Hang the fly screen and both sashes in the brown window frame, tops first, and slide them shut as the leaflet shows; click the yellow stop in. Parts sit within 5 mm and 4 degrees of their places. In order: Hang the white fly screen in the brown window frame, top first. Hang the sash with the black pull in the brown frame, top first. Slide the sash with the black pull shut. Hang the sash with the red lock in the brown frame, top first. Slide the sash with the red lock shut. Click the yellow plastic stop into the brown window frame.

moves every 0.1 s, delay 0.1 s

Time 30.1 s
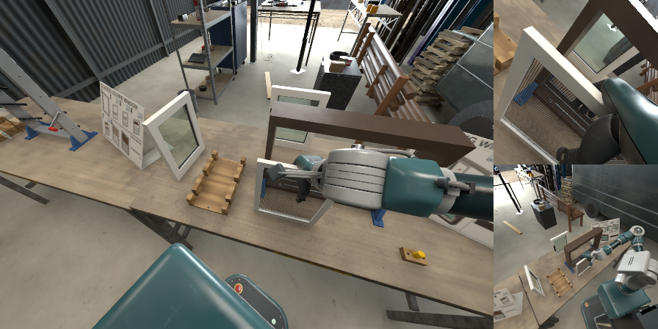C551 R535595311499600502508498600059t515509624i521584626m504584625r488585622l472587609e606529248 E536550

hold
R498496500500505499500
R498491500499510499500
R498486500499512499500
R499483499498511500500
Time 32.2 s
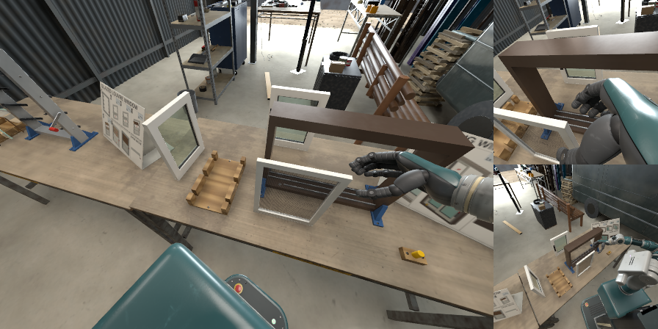C551 R564577303425564519525500597059t515509624i521584626m504584625r488585622l472587609e618552192 E536550

R516537495505501520500
R515537496505501519500
R510539497505500519500
R504540499506500519500
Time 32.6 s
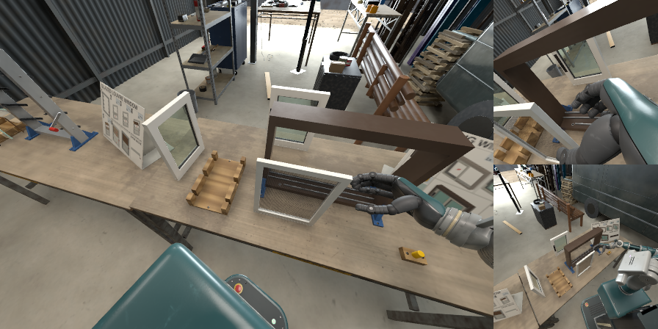C551 R571591302411540523525500597059t515509624i521584626m504584625r488585622l472587609e616563186 E536550

R498540500506500519500
R495539501505500518500
R493538502505500518500
R494536501504500517500
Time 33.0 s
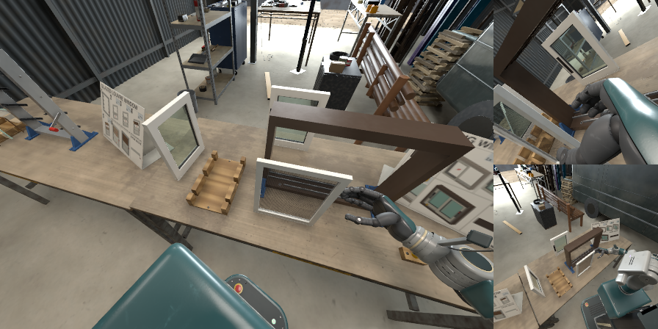C551 R570606302404514525525500597059t515509624i521584626m504584625r488585622l472587609e613579187 E536550

R495526500503500511500
hold
R498501500500500501500
hold
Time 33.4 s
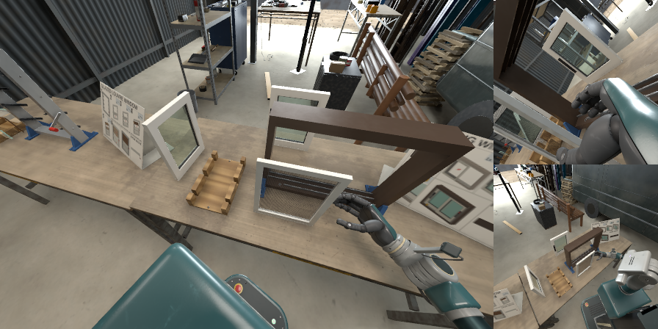C551 R569614302403500525525500597059t515509624i521584626m504584625r488585622l472587609e606595188 E536550

hold
R489500502t500505500i500496500m500496500r500496500l500495500e495508499
R478501504t500506500m500495500r500495500e491514499
R468501506i500495500m500495500l500495500e488519501
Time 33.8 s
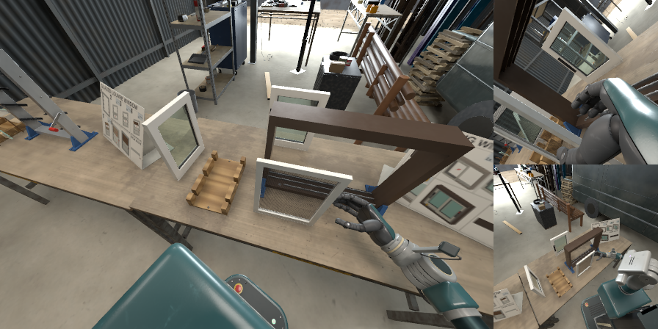C551 R565615303403500525525500597053t515513624i521581626m504581625r488582622l473583609e604598187 E536550

R465500508t500504500i500495500m500495500r500495500l500495500e487520503
R464500509t500504500i500495500m500495500r500495500l500495500e486522505
R464500509i500494500m500495500r500495500l500495500e485522506
R468499508500501499500t500504500i500494500m500495500r500495500l500495500e486519506
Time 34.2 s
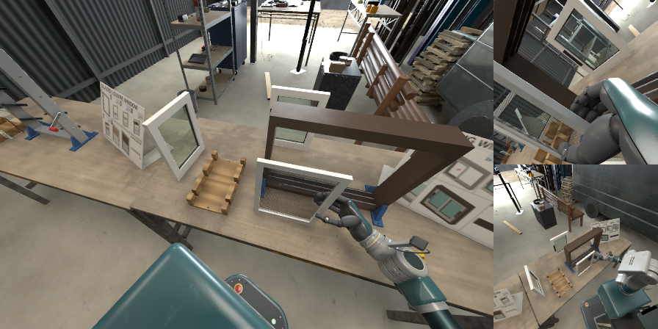C551 R554615306403500525525500597044t515517624i521576626m504576625r488577622l473578609e600604189 E536550

R472499507t500504500i500494500m500495500r500495500l500495500e489515506
R479500505t500504500i500494500m500495500r500494500l500495500
R484500503t500504500i500494500m500495500r500494500l500495500
Rt500504500i500494500m500495500r500494500l500495500
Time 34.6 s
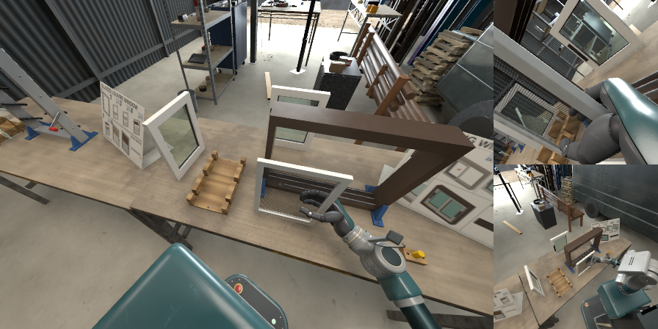C551 R543615309403500526526500597031t515522624i521568626m504569625r488569622l473571609e596611192 E536550

R496499500t500504500i500494500m500495500r500494500l500495500
Rt500504500i500494500m500495500r500494500l500495500
Rt500504500i500494500m500495500r500494500l500495500
Rt500504500i500494500m500495500r500494500l500495500
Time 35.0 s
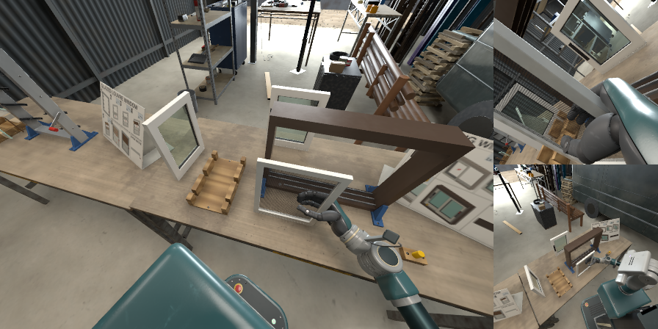C551 R543614309403500526526500597021t515526624i521561626m504564625r488563622l473566609e596611192 E536550

Rt500504500i500494500m500495500r500494500l500495500
Rt500505500i500493500m500495500r500494500l500495500
Rt500505500i500493499m500495500r500494500l500495500
Rt500505500i500495499m500495500r500494500l500495500
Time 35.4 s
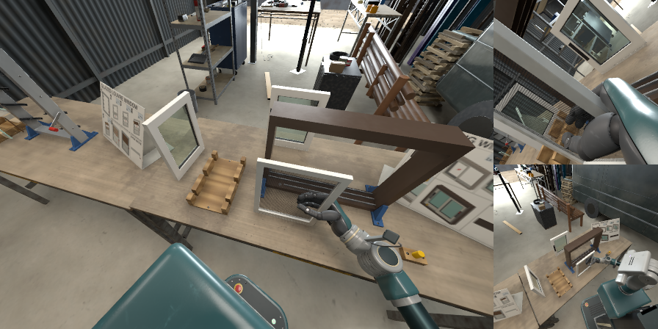C551 R543614309403500526526500597008t516532624i521553626m504557625r488555622l473559609e596611192 E536550

Rt499505500m500495500l500495500
Rt499505500m500495500l500496500
Rt500505500l500497500
R498500500t501508498i499496499m500498499r500496499l500495500
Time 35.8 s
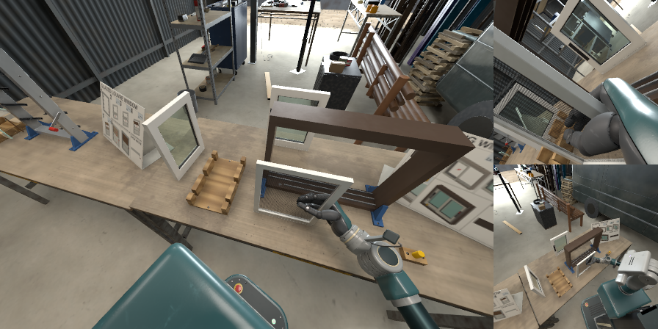C551 R543614309403500526526500597000t515536625i521551625m504552626r488551622l473554609e596611192 E536550

Rt503523490i498487495m501495497r500496498
Rt505537479i498479489m501490493r501493497
Rt506540476i498477487m501489493r501493496l501497499
Rt506540477i499476487m501488494
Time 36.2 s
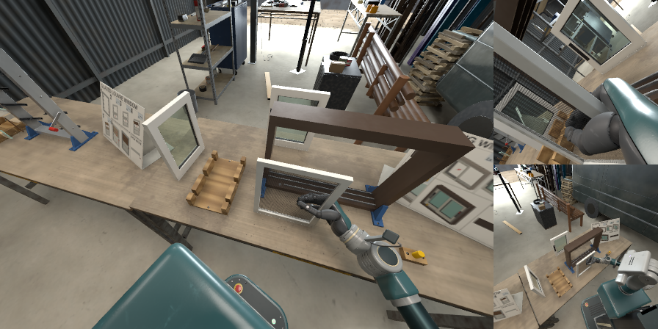C551 R543614309403501526526500597000t515539624i520550625m504550624r488550622l472550610e596611192 E536550

Rt505539477
hold
Rm502490494
hold
hold
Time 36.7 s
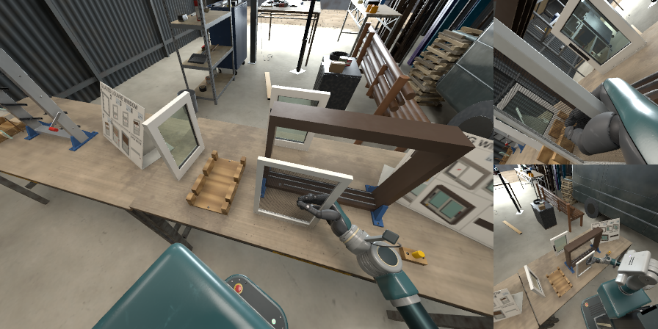C551 R543614309403500526526500597000t515539624i521549625m502549625r487549621l473549609e596611192 E536550

R499496500
R499491500
R499486500
R499485499i497475486r501497499
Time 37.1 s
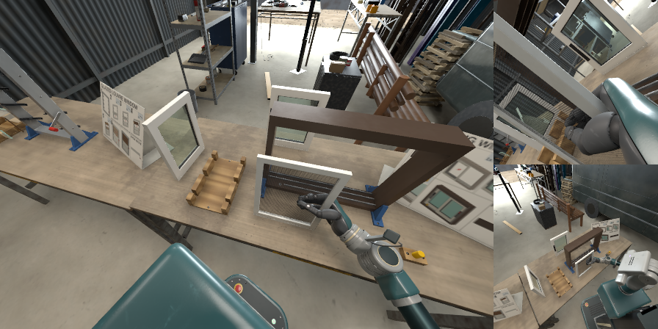C551 R543613309403500526526500597000t515539624i521550625m502549624r487548621l473548609e596610192 E536550

R498485499
R498488500
R498492500
hold
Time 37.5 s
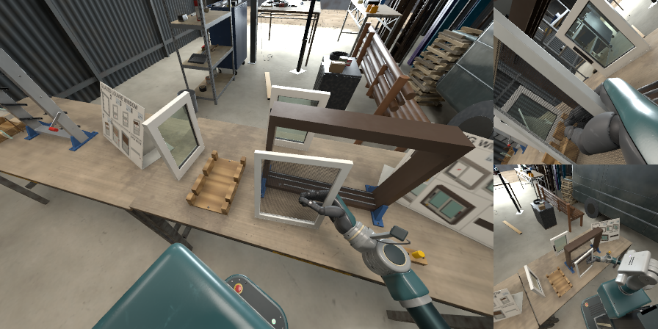C551 R543607309403501526526500597000t516539624i521550625m502548624r488547621l473548609e600607192 E536550

R499499500
hold
Rt503539477i497474485
R507501502499501503500
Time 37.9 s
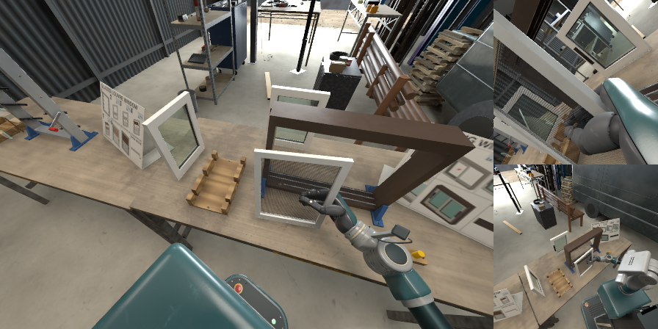C551 R543607309403501526526500597000t516539624i521550625m502548624r488547621l473548609e600607192 E536550

R521503507497503506500
R531506513494504507500
R532506518493504506500
R524506522493503505500e508494516
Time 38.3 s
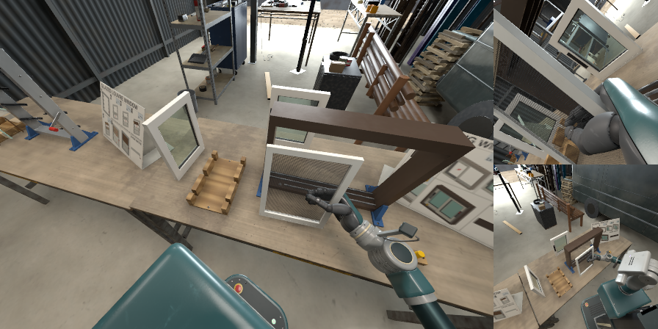C551 R552609312405495530529507595000t516539624i521550625m502548624r488547621l473548609e600607194 E536550

R514503524494501503500e508495521
R507501525e506497523
R505499523498500500500e503500522
R505499522t503539477i497473485r500499500e501501520
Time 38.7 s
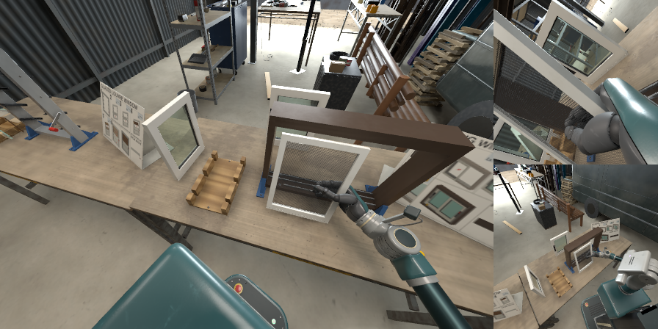C551 R557610321405494531530515594000t516539624i521550625m502548624r488547621l473548609e602606200 E536550

R505499521500501500500e499502520
R504499521
R505499521
R505499521
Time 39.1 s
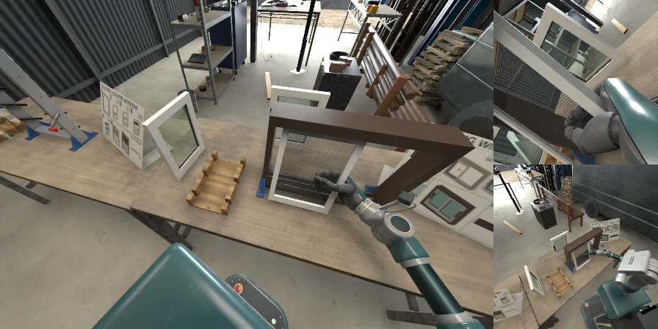C551 R560610329405494532531515594000t515539624i521550625m502549624r488548621l473548609e602607209 E536550

R505500520
R503499515
hold
hold
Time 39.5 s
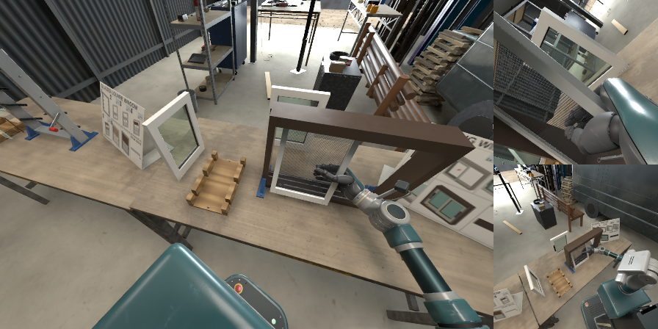C551 R562610337405494532531515594000t515539624i521550625m502549624r488548621l473548609e601607216 E536550

R498499499
Rt502539477i497472484m503491495r501497499
hold
R498497500
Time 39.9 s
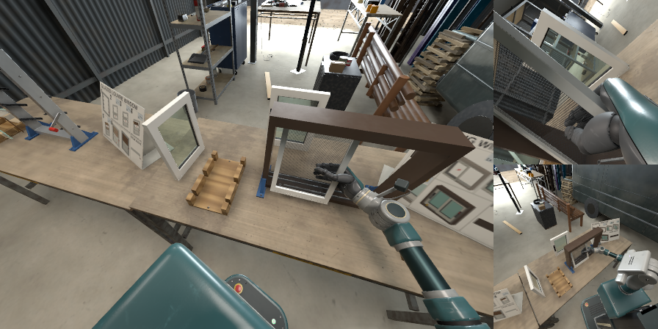C551 R562610337405494532531515594000t515539624i521550625m503549624r488548621l473548609e601607217 E536550

R498495500499499500500m499493497
R499493501500499500500
R499493502501500500500
R500493503503500500500m501492496
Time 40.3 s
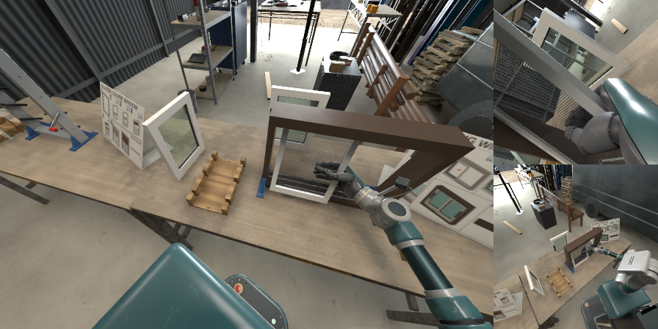C551 R562609338405494531530516594000t515539624i521550625m504549625r488548622l473548609e602606217 E536550

R500493504503500499500
R500494506504500499500
R500493507505500499500
R501494508507500498500
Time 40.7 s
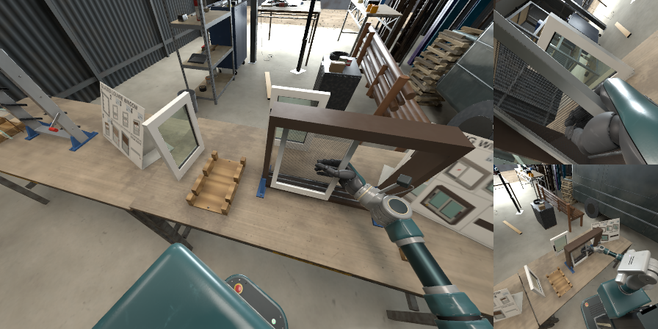C551 R563606340405494531530511595000t515539624i521550625m504549625r488548622l473548609e600608219 E536550

R502495510508500498500
R502497512510500497500
R502498513510500497500
R502498512510500497500
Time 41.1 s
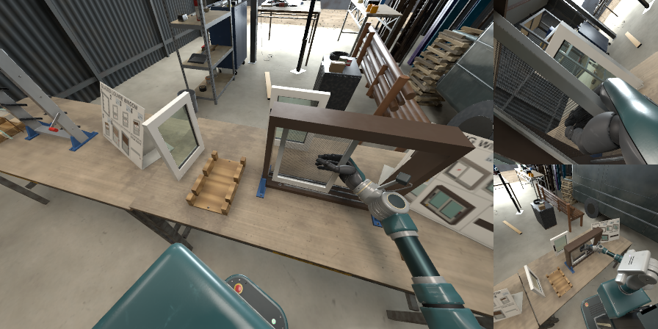C551 R564605343405493530530501595000t515539624i521550625m504549625r488548622l473548609e597611223 E536550

R502498511509500498500
R500499506506500499500
R499499502
hold
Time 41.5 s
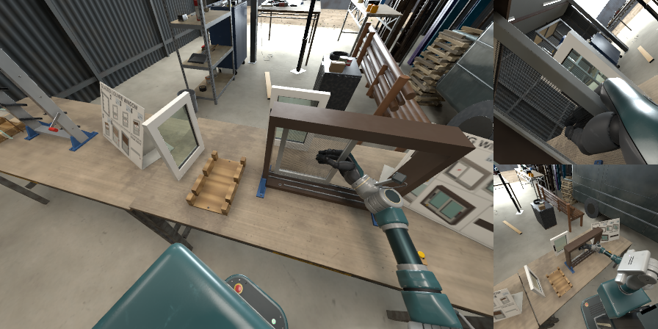C551 R565605348405493529530488595000t515539624i521550625m504549625r488548622l473548609e592614229 E536550

hold
hold
R499500500
R500502500500500499500t502538478i497471483m500493496r500498499
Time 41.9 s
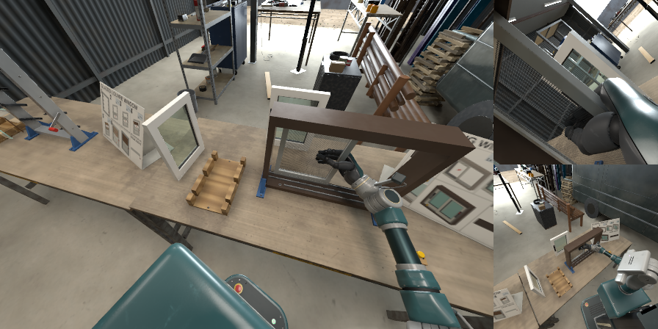C551 R565605348405493529530488595000t515539624i521550625m504549625r488548622l473548609e592614229 E536550

R500504500
R500505499
R499505499
R499504500e494506502
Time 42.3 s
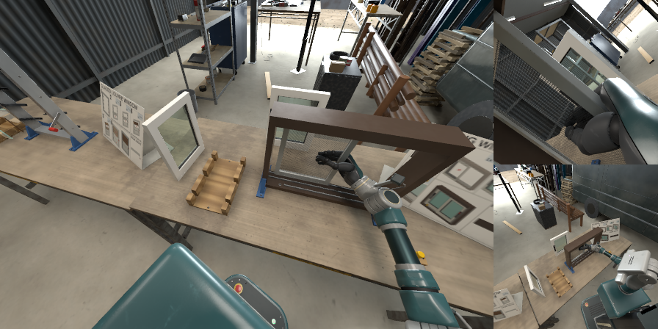C551 R565607347405494530530488595000t515539624i521550625m503549625r488548622l473548609e591614229 E536550

R498502500
hold
hold
hold
R495500501
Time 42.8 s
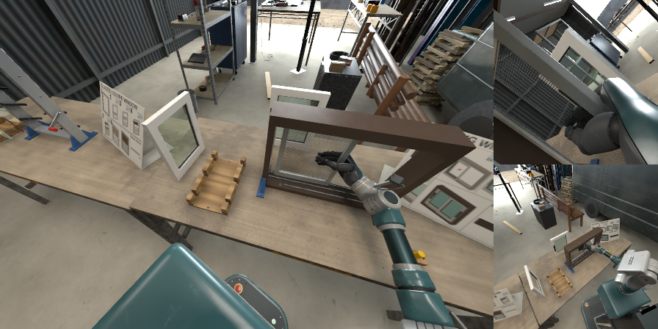C551 R565607348405494529530488595000t515539624i521550625m503549624r488548622l473548609e590616229 E536550

R491500502
R487500503
R487500503
R487500503
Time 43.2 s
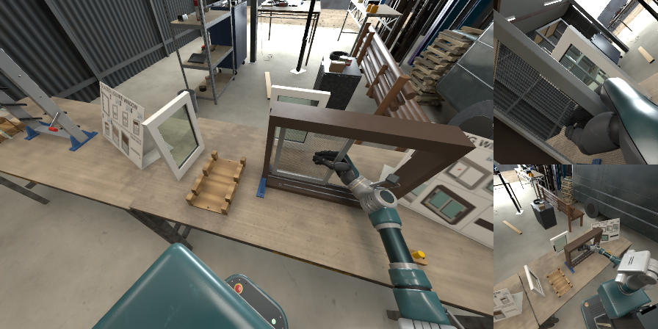C551 R562607349405494529530488595000t515539624i521550625m503549624r488548621l473548609e589616230 E536550

R489501502
R492501501
hold
Rt501538478i497470482
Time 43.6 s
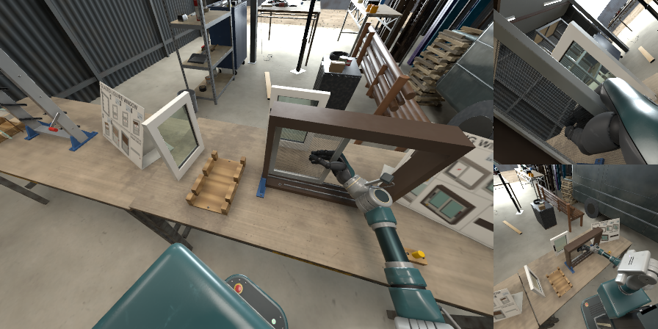C551 R560607349405494530530488595000t515539624i521550625m503549624r488548621l473548609e588617231 E536550

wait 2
R495500501t499521492i498484493m501496499r500499500
R494500501t501500500i501500500m500499500r500499500
Rt500499500i499501500m500501500r500501500l500501500
R495499500500500499500t499499499i498502500m500502499r500502500l500502500
R500498498496499499500t499499499i499502499m500503499r500503500l500503500
R505497496492498498500t499498500i500503500m500503500r500504500l500504500
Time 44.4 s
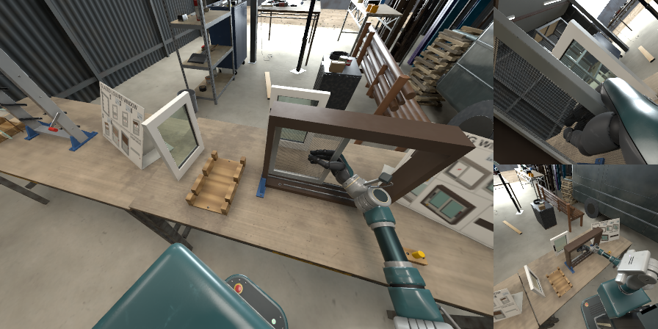C551 R559608349405495530530489595000t516536624i521552626m503550624r488549622l473549609e589616230 E536550

R512495495491499498500t499492500i500511500m500511501r500511500l499511501
R519496493492501498500t499487501i500515500m500515501r500516501l499515501
R526498491495503499500t500484500i500518500m501514500r500519500l499519501
R533498489498506500500t500483500i500518500m501516500r500518500l500517501
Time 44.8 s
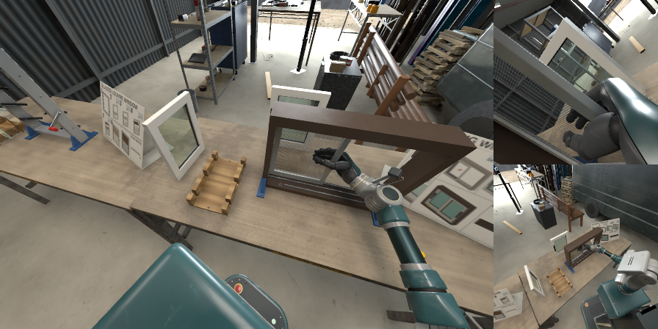C551 R564607348404499529529498596016t515529624i521561625m503560625r488559622l472559609e595611228 E536550

R535500487499508500500i500514500m500515500l500513500e509495482
R534499485500509500500t500494501r500510500l501512499e508495479
R527499480500512500500t500498500i500503500m500506500
R519499473500514500500
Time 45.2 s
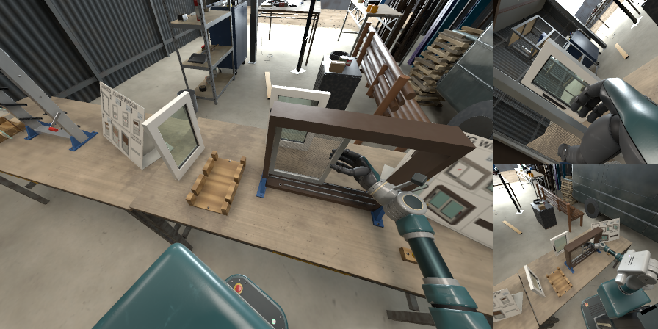C551 R578607343408500538538500592050t515513624i521580625m504578625r488577622l472578610e599609221 E536550

R509500466500516500500
R501500461500516500500
R493500460500514500500
R489499464500510500500
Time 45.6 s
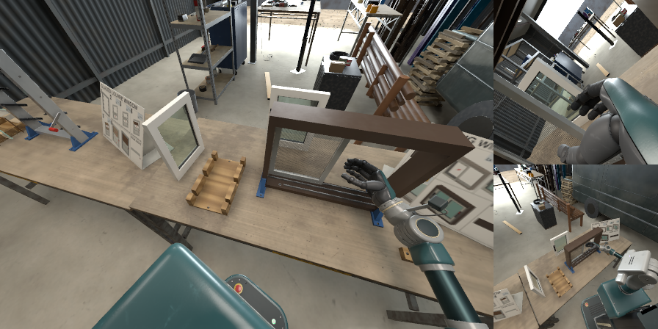C551 R583607329419500559559500581052t515513624i521580626m504580625r488580622l473583609e599608197 E536550

R491499478500506500500
hold
hold
R499500500
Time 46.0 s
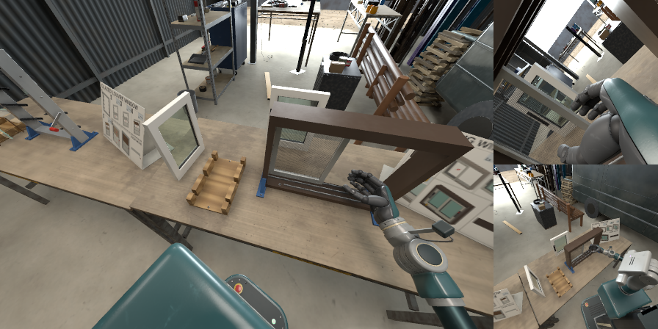C551 R582607322424501565565500576052t515513624i521580626m504580625r488580622l473583609e599607190 E536550

hold
hold
R495494488497496496500t500498500i500502500m500503500r500503500l500503500
R493486477494493492500
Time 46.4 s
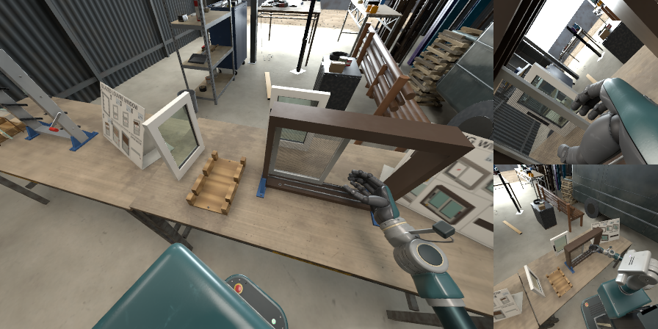C551 R582607322424500565565500576052t515513624i521580626m504580625r488580622l473583609e598608190 E536550

R493470471492492489500t500498500i500502500
R495458473491492488500
R500448479492493488500
R503445485492495489500
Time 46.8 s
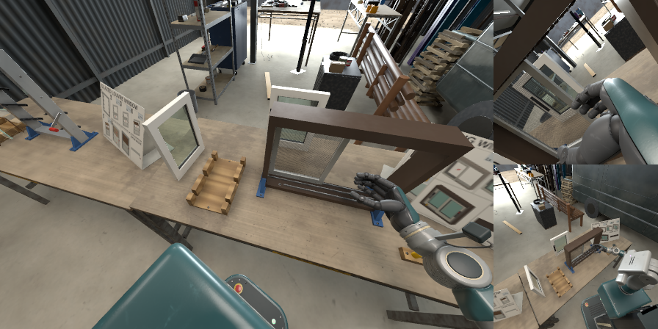C551 R579595311419519555556500583056t515511624i521582626m504583625r488583622l473586609e611578182 E536550

R505443491493497490500
R507442495493498489500
R508442499493498489500
R509443501493499489500
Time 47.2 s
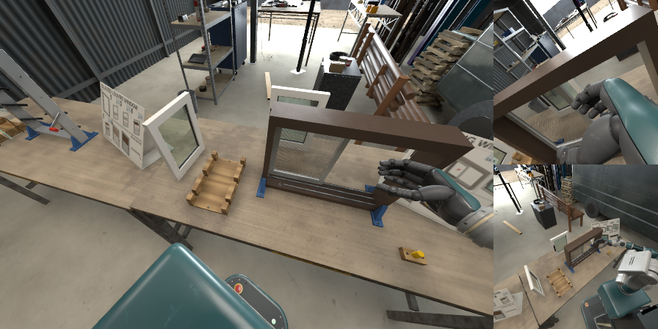C551 R583573307421536549553500585056t515511624i521582626m504583625r488583622l473586609e614563181 E536550

R511444505494501488500
R513446508493502487500
R515454513492504486500
R515466517491505486500
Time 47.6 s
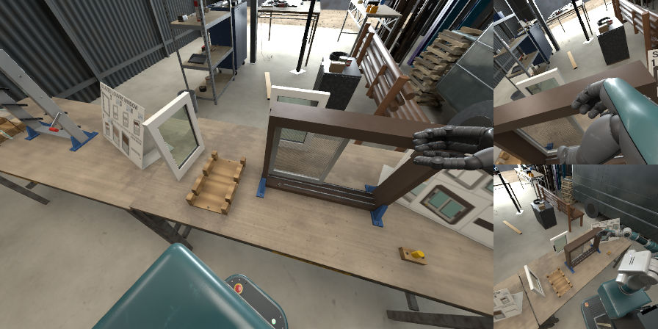C551 R588554308428551547554499584056t515511624i521582626m504583625r488583622l473586609e617559188 E536550

R514485519491506486500
R511499517493506488500
R506505511496505492500
hold
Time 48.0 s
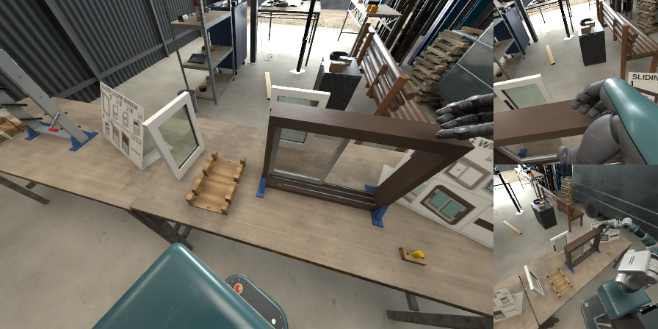C551 R595547315442568545560499580056t515511624i521582626m504583625r488583622l473586609e619554201 E536550

hold
R498499499
hold
B501503504
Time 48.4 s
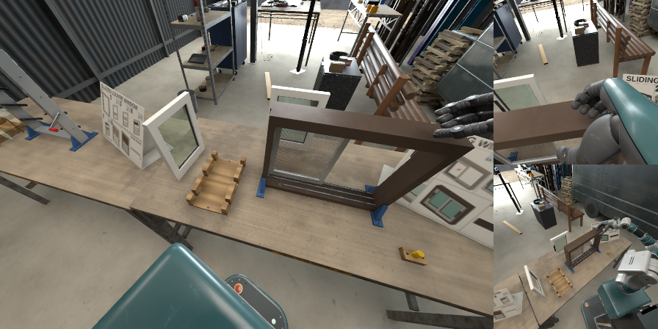C551 R595548316445571545562498578056t515511624i521582626m504583625r488583622l473586609e619554202 E536550

B503511516
B505522535
B508534553
B509543565
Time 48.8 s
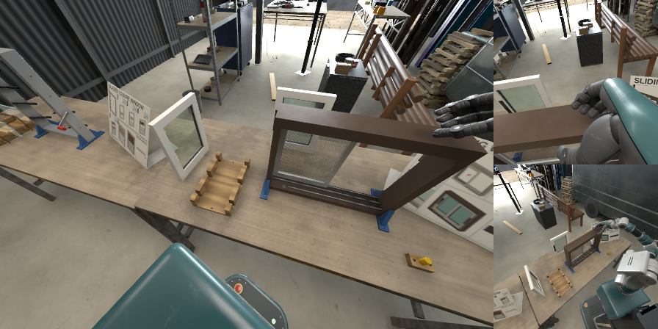C550 R595548317445570545562498578056t515511624i521582626m504583625r488583622l473586609e618554204 E536550

B510547571
B509547572
B509543567
B508537556
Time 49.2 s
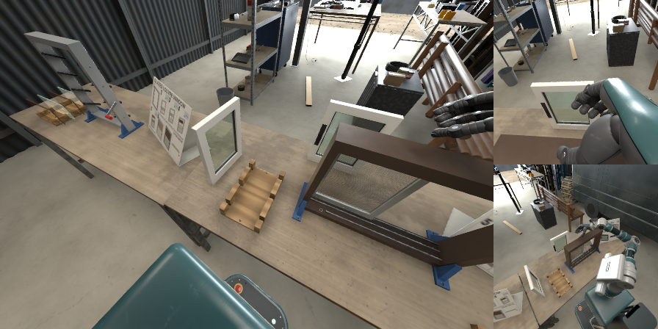C551 R595548316445571545562498579056t515511624i521582626m504583625r488583622l473586609e619554202 E536550

B506526540
B503514522
hold
hold
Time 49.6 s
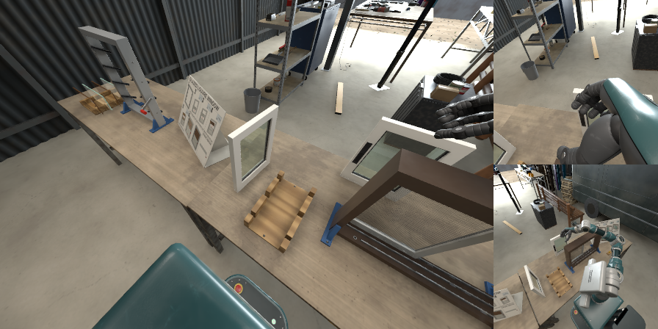C551 R596548315445571545562498579056t515511624i521582626m504583625r488583622l473586609e620554200 E536550

hold
hold
hold
hold
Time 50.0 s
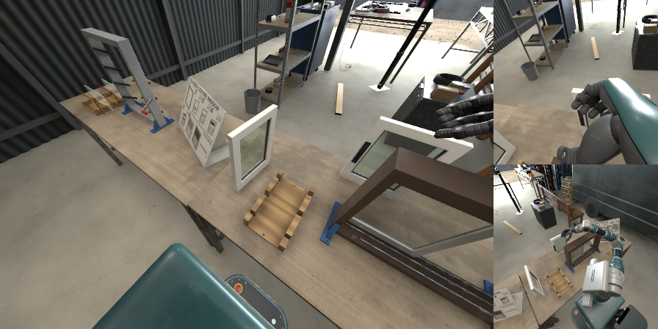C551 R595548316445571545562498578056t515511624i521582626m504583625r488583622l473586609e619554203 E536550

hold
hold
E497499
E479493
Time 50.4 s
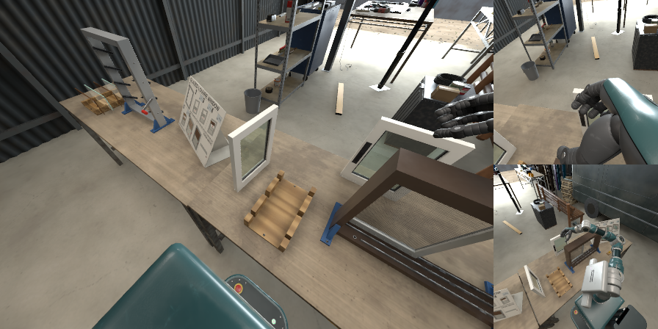C551 R595548316445571545562498579056t515511624i521582626m504583625r488583622l473586609e619554202 E536550

E449482
E413469
E385459
E371455
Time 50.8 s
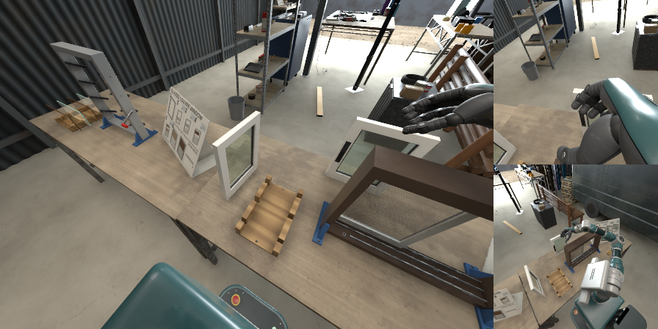C548 R581549329439571536549498587056t515511624i521582626m504583625r488583622l473586609e622555220 E527547

E376457
E399465
E435477
hold
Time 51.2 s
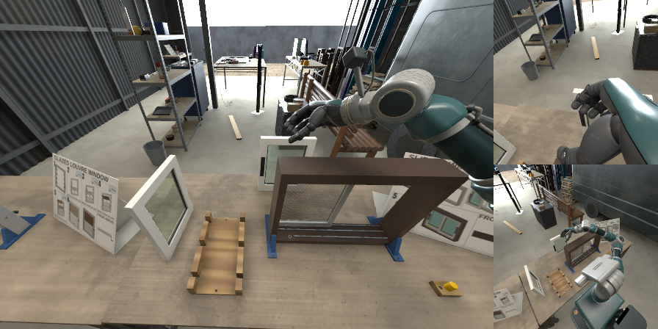C538 R524552354429571502501498600056t515511624i521582626m504583625r488583622l473586609e613558278 E499537

hold
hold
hold
hold
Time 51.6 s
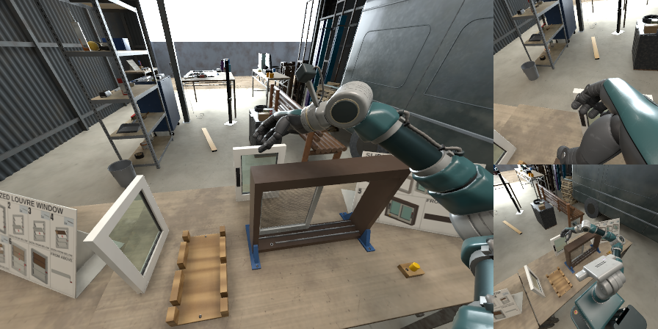C535 R509553355429571494490498599056t515511624i521582626m504583625r488583622l473586609e606559290 E492535

hold
R506485504497500495500t500502500i500498500m500498500r500498500l500497500
R514470509493500489500t500505500m500499500
R518455511491499485500t501512499i500495499m500498500r500498500
R517452508490498484500t500502500i500499500m500499500
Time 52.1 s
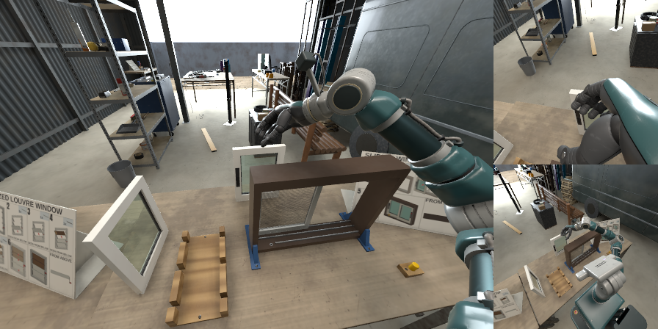C535 R512548357434575491490503599053t515513624i521581626m504582625r488582622l473583609e603556294 E492535

R515447505491497483500t500497500
R511447503493497482500m500499500
R506449503495496481500e457448514
R501457504496496480500e456449508
